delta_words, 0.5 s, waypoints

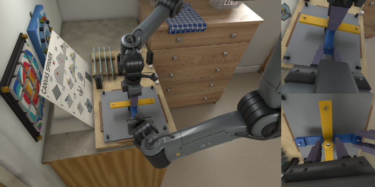R -10 661 554, 0 100 0, 30 0 -95, 40. L 9 684 463, -14 68 72, 98 0 19, 27. Base. Camera 1572, 3 74 67, 100 -4 0

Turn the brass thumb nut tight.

R left 1 ccw 48 L right 0 tipaway 0 close 27 B500500500
